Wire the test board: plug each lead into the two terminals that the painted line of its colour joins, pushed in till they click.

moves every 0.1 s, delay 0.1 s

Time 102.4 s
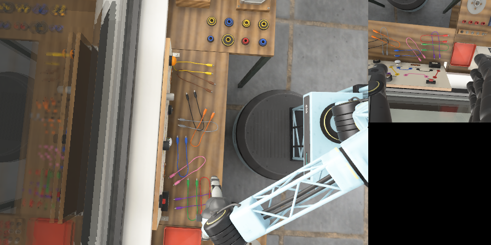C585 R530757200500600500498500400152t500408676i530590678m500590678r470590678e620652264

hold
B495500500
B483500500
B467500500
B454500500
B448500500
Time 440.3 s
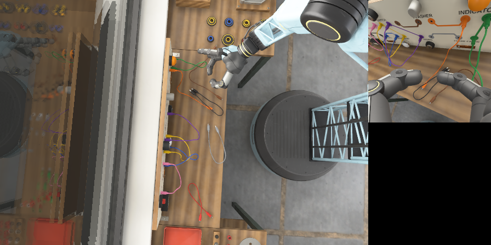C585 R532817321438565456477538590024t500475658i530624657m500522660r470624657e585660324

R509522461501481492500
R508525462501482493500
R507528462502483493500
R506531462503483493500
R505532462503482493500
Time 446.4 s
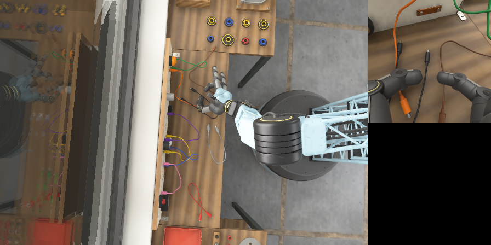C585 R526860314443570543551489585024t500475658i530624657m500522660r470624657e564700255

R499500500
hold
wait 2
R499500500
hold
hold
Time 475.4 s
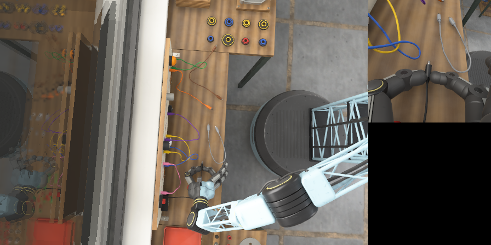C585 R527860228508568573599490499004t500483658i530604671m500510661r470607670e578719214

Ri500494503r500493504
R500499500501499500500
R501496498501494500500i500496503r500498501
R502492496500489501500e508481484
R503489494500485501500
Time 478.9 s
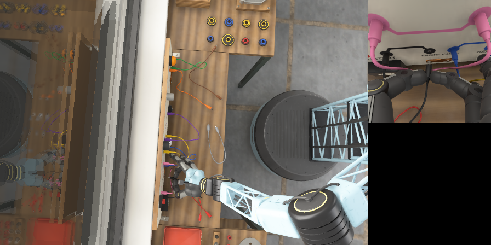C585 R494845217432573508518506598004t500483658i530595677m500510661r470594676e584688208

R496500501500501500500t500518488i500499500m500471479
Rt500515491i500497501m500475484r500497501
R500500499500500500500t500512493i500495502m500480488r500494502
R500500501t500510494i500497501m500483489r500497501
Rt500511494i500499500m500483489r500501500
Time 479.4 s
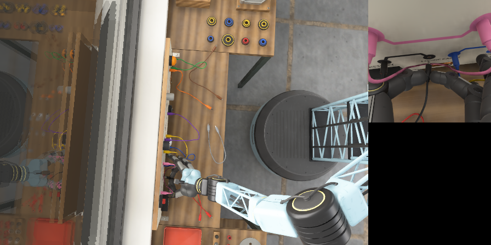C585 R491846217433573509520507598004t500483659i530592677m500510662r470592677e584689208

Ri500502499
hold
hold
R496500501i500502499r500501499
R493500501500499500500
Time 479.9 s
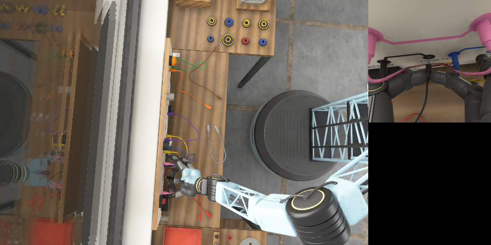C585 R491846218433574508520507598004t500483659i530592677m500510662r470593677e584689208

R493500501500499501500
R496499501500499502500
R498498500502499505500t500512493i500501500m500481488r500501500
R499499500504499509500t500514492m500479486
R500501500505499512500t500516490m500476483
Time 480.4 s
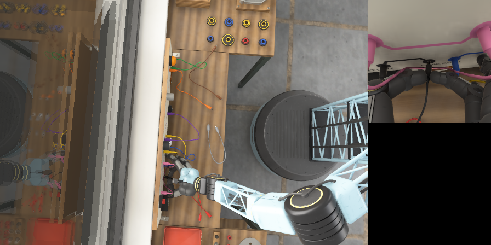C585 R489845218430571508518506598004t500483659i530594676m500510662r470594676e583690209

R500501501505499513500t500517489m500473481
R500501501505499513500t500515490i500499500m500476483r500499500
R500501501505498514500t500514492i500498500m500478486r500498501
R500501501505498514500t500516490i500499500m500476483r500499500e512530480
R500501501505498514500t500517489m500473481
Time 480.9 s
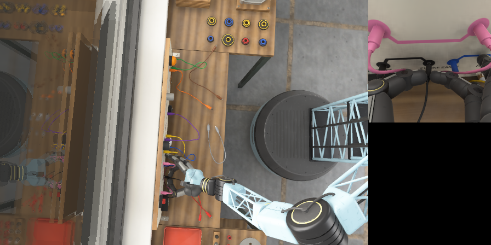C585 R489846218416553512515502599004t500483659i530594677m500510662r470594676e588702199

R500501501506498514500t500519487i500501500m500471478r500501500
R500501501506498514500t500521486m500468475
R500501501505498514500t500519487m500471478
R499501502504498514500t500517489i500499500m500473481r500499500
R499502502505498514500t500516490m500476483
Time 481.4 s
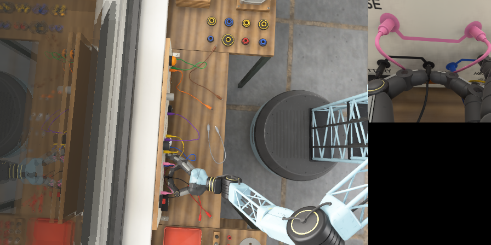C585 R489846218406532512512496599003t500484659i530594676m500510662r470595676e594718191

R498502502505498514500t500517489m500473481
R498502501505498514500t500519487i500501500m500471478e510538497
R498501501505499513500t500521486m500468475r500501500
R497501501504499512500
R497501501503500510500
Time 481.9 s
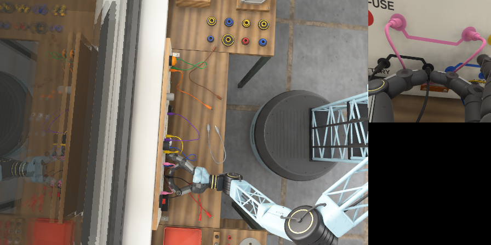C585 R489846218401506510510489599004t500484659i530594676m500510662r470594676e599736189

R497501501502500506500
hold
hold
R494499502
R491499502
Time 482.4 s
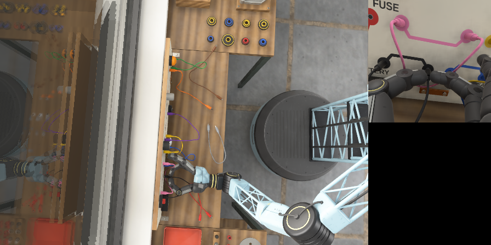C585 R489846218401496510510487599004t500484659i530594677m500510662r470595676e600743190

R489499502
R487498503
hold
R493500502
hold
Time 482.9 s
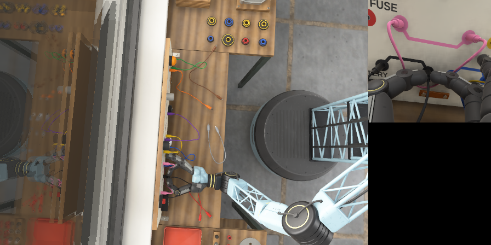C585 R487846219401496510510487599004t500484659i530594677m500511661r470595676e599743191

hold
R496500501t500519488i500503498m500471479r500503499
R499500500499500500500t500511493i500515492m500484488r500514492
R500500500t500501497i500521488m500500496r500517491
R501500501t500503499i500520488m500501499r500526483
R505499501499500497500t500499499i500516489m500505499r500520486
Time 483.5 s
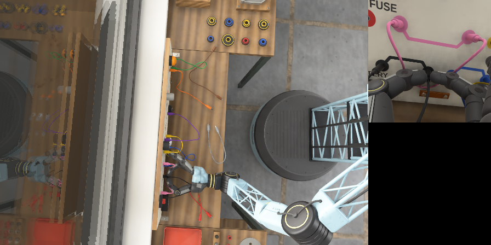C585 R487845218401496510510488599004t500483658i530610668m500511660r470609669e599743191

R510497500499501494500t500495500i500512491m500509500e503482491
R511495500499502489500t500490501m500512500r500509492e502469489
R510496499499502485500t500491499m500508500r500504496
R507495499498503483500t500495499i500502498
R508495500498503482500t500499499r500504496
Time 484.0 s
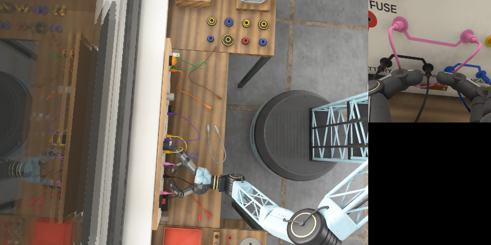C585 R492844218401513511510488599023t500476658i530623658m500522660r470623659e599732188

R508494499499503482500
R508495499499503481500r500504496
R508495499498503481500e495455506
R508494500498503482500
R507495500499502485500r500504497
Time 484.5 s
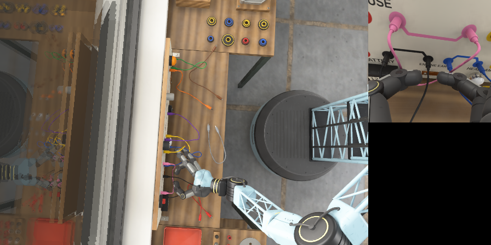C585 R496843218411544514510489599024t500475657i530623659m500523660r470624657e596707190

R505497500500502489500
R503499500500501493500
R502499499500501497500
hold
hold
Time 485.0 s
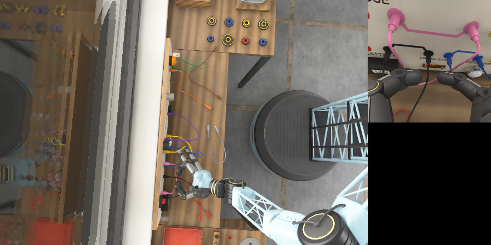C585 R498842217418555514509489599024t500475657i530623659m500523660r470625657e594696193

R514490498
R528480496
R539472493i500503497e523468484
R545471493i500504496e527468482
R550474491501500500500i500505495r500511490e528469482
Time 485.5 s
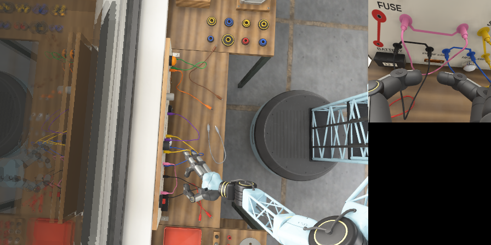C585 R508834215418556511507490599024t500475657i530621660m500523660r470615665e597688191

R556478492502499499500r500519484e529474481
R561485490505497499500i500512488
R565495477508490497500i500520482r500532473
R493497494500502500500i500513488r500542465e501500499 B500500500
R500495499500501501500i500506495r500531473 B500500500
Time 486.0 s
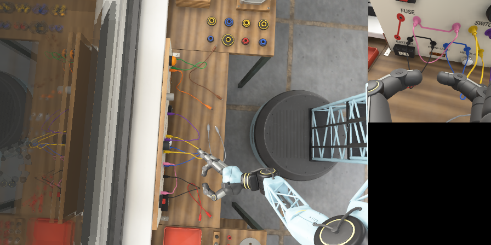C585 R527828217415553496492494600024t500475657i530622659m500523660r470620661e599679193

Rr500499500
R486500517i500501499r500491510
Ri500499501r500492508
R503498499
R499501500
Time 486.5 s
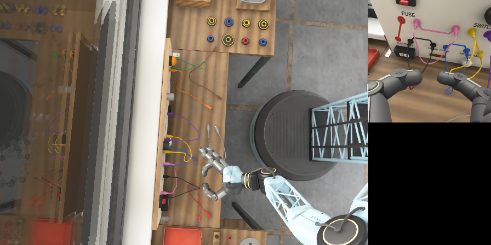C585 R525826217414551496494496600024t500476657i530625656m500523660r470626655e598679193

R498501502
hold
R503499497500499500500
R507500492501495499500
R513501486502489498500
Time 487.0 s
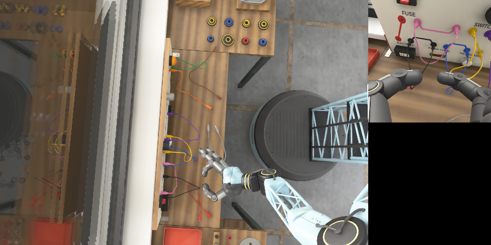C585 R525826216414551496493496600024t500476657i530625657m500523660r470625657e599679193

R517501480503484497500
R517501479503482497500
R512502482503481497500e499498502
R507502485502480497500e495501506
R503503488501479498500e490502510
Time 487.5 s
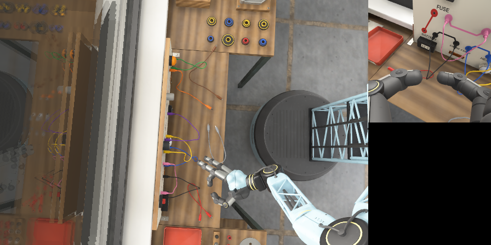C585 R533827206421556475464491593024t500476657i530625657m500523660r470625657e600678193

R500503490501480499500e488504512
R499503491501480499500e488504512
R499502490501480498500e488504513
R499503490501480498500e489505512
R499503491501479499500e490506510
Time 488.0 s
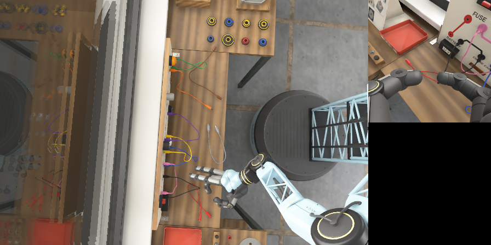C585 R534829199436559450433490574024t500476657i530625657m500523660r470625657e595679197

R499503490500479499500e490507509
R499502491501480499500
R499502490501480499500
R499503490501480499500
R499503490501480499500e495510503
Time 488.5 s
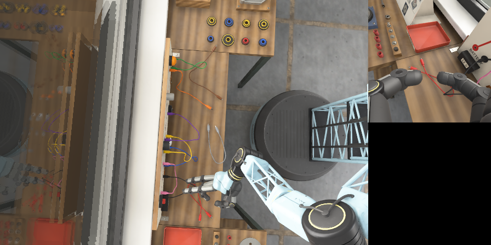C585 R534830193459561432411490544024t500476657i530625657m500523660r470625657e590683202

R498503490501480500500
R499502489501480500500
R499503490502481500500
R499503490502481500500
R499506489501480500500e498518497
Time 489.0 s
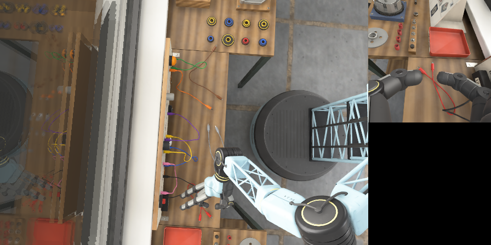C585 R534832188486563424401489509024t500476657i530625657m500523660r470625657e588688203

R497517489501480500500
R496531488501482500500
R494544490501485500500
R494551492501489500500e492555505
R494547495501493500500
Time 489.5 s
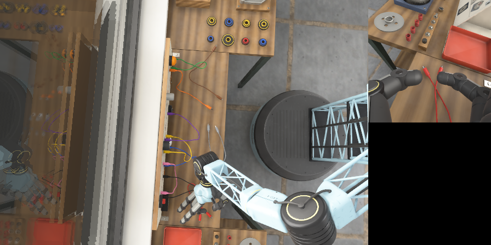C585 R533847182511565425403489476024t500476657i530625657m500523660r470625657e585705203

R496536496501495501500
R498519498
hold
hold
hold
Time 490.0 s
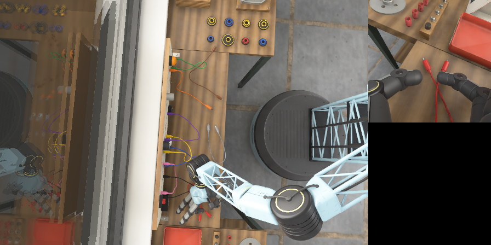C585 R531860180516566426405489470024t500476657i530625657m500523660r470625657e583721206

hold
R500500500
R502505495499501500500
R505513485498504500500
R507518482498505500500
R505518487498503501500
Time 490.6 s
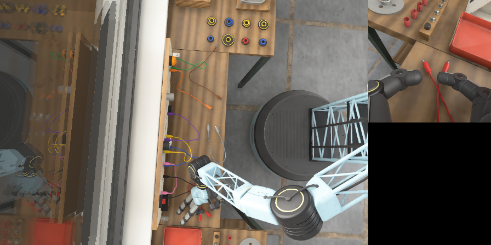C585 R532862178514565425404489473024t500476657i530625657m500523660r470625657e583722205

R502513495
R501507499500501500500
Rt500501501m500499500
Rt500504501m500495500
hold
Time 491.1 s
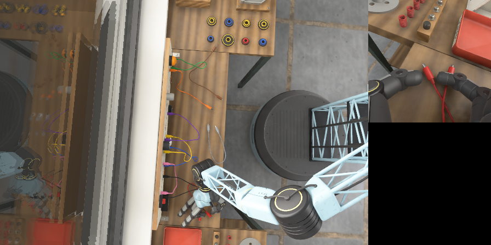C585 R534867174511564424404487476023t500476656i530625657m500523660r470626656e584725205

Rm500495500
Rt500503501m500495500
Rm500495500
Rt500503501m500495500
Rt500503501m500500501
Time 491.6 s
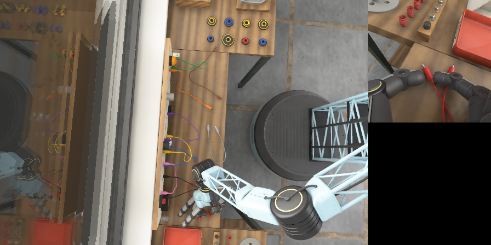C585 R534867174511564424404487476012t500480657i530625657m500515660r470626655e584725205

Rt500503501m500501500
Rt500501500m500495498r500498502
R499503501i500498502m500494497r500495505
R500495502i500497503m500493497r500493506
R500487505t500502500m500496499r500494505e501489497
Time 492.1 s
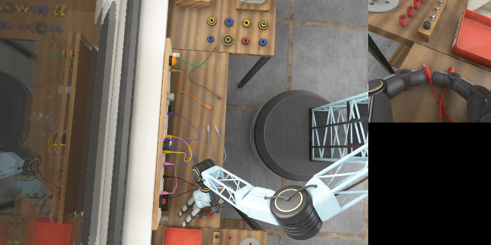C585 R534867174511564424404487476007t500482657i530624657m500512659r470626656e584725205

R501482506t500503499i500497502m500497499r500496503
R501482506t500504498i500497502m500496499r500496503
R500489504t500505498i500496503m500495498r500494505
Ri500492506m500494498r500493505
Rt500506498m500492497r500492506
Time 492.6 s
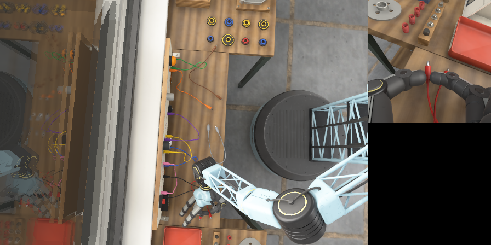C585 R534860176511564424404488476005t500482657i530619661m500510659r470618663e584719204

R500499500t500506497i500492506m500491496r500493504
Rt500507497i500492505m500490495r500493505
Rt500508496i500493504m500489494r500494504
R499492501500503500500i500494503m500488493r500493504
R498478503499507499500t500509495i500493504m500487493r500495502
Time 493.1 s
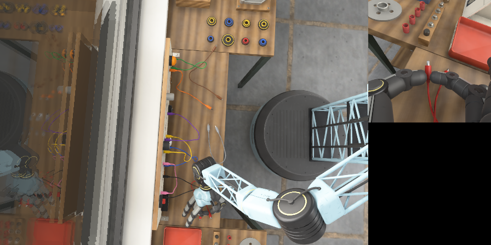C585 R534860176511564424404488476004t500483658i530607670m500511661r470607670e584719204

R498465504499512499500i500494504m500486492r500496502
R498460505499514499500t500510494i500494503m500485491r500495502e505458495
R498459504498515499500i500495502m500484491r500495503e507455496
R498460504498515498500i500497501m500484490r500497502e507458498
R497464504498515498500t500511494m500483490
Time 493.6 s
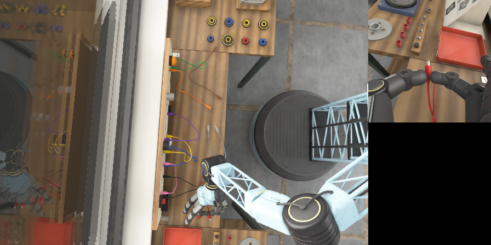C585 R532843178495562422401489497004t500483658i530598675m500511661r470599674e586700202

R497469504498515499500i500499501r500498501
R497473503498515499500t500510494i500498501m500484491r500497501
R497476503498515499500t500511493m500483490
R498478503498516499500i500498501e510476497
R498479503498516499500t500510494m500485491r500499500e511478496
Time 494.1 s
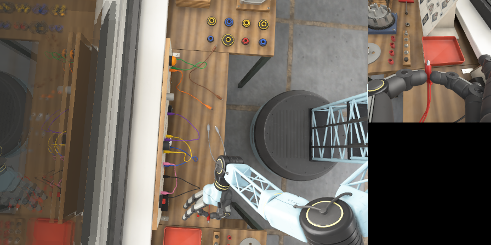C585 R530827180475560424404492526004t500483658i530596676m500511661r470595676e589682203

R497480503498515499500t500512493m500482489e511478497
R496480504498515500500t500511493i500498501r500499501
R497479503498516500500i500499500
R498479502498516500500t500513491m500479486
R498480503498515500500t500515490m500476484
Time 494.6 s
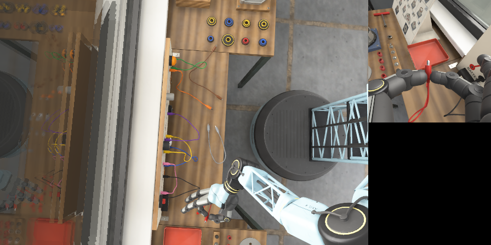C585 R528815182454557432415495552004t500483658i530594677m500511661r470595677e595670201

R497480504498515500500t500516489i500501500m500476483r500501499e515481494
R496479503497516501500t500515490m500477484
R497479502498516501500t500517489m500475482r500501499
R497479503498516501500i500501500m500474481
R497479504498516501500t500517488i500502499m500473481r500502499e522482490
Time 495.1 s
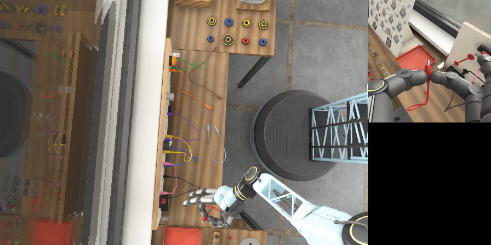C585 R526804184436554445433497574004t500484658i530595676m500511661r470595676e603659199

R497480503499515501500t500518487m500473480
R498481501499514502500m500472479
R497482503499514502500
R497482504500514502500
R497481503500514501500t500519486i500499500m500471478r500499500
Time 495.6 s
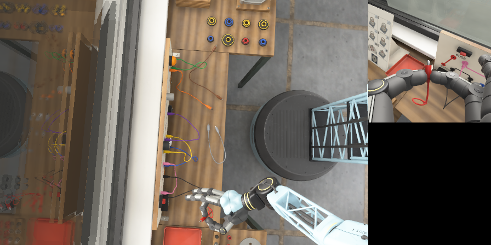C585 R524794186423551462456499590004t500484659i530597675m500510661r470596675e614650195

R497481502500514501500e526490487
R496481502500514502500
R497482501500513502500
R497482502500513502500i500499501r500499501
R497482503500514502500
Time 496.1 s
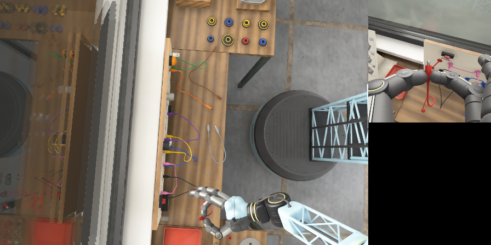C585 R523784188415549482479499598004t500484659i530596676m500510661r470595675e626644190

R497481503501514502500
R497481502501514502500
R497482502501513502500e531504480
R497485502501512502500
R498489500501508501500
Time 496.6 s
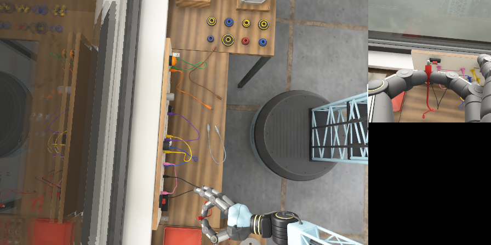C585 R521775190412547503503499600004t500484659i530595676m500510661r470594676e640642183

R499495500500504501500
Rt500518487i500499500m500472480
Rt500515489i500496501m500477484r500497501
Rt500512492i500495502m500482489r500494502
Rt500510493i500497501m500485491r500496502
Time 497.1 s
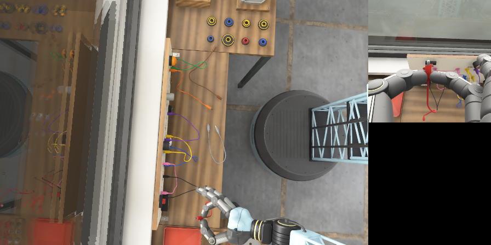C585 R521772191412546510510499599004t500484659i530594677m500510661r470594676e645644180

R500499502i500501500r500500501
R501499510r500503499
R502500518
R502500525i500502499r500502499
R501501528
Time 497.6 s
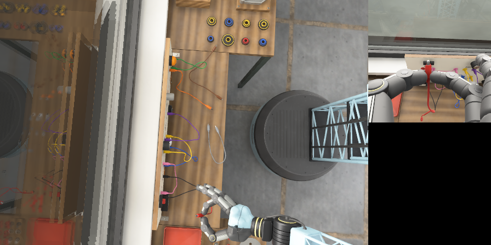C585 R521772194412546510510499599004t500484658i530592677m500510661r470592677e644642181

R501502530e486494512
R500502532499500499500e485495513
R501502540e479494518
R501503547
R501503546
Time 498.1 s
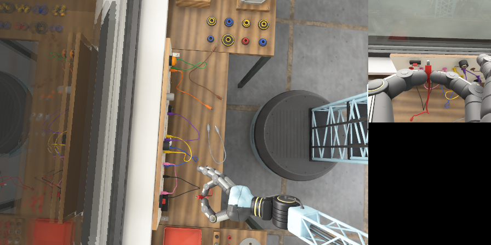C585 R521773211412546509510499599004t500484658i530594677m500511661r470594677e635639189

R501503541499500500500
R501502535e481499516
R500503531
R498507527
R497513524
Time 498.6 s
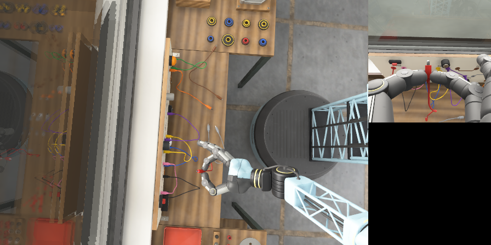C585 R522774232412546509510500599004t500484658i530594677m500511661r470594677e623637198

R497523515
R498530503e483528490
R498530488500501499500e492528483
R497524477500501498500e500521482
R497518470500501497500t500511493i500501500m500484490r500501499e507514482
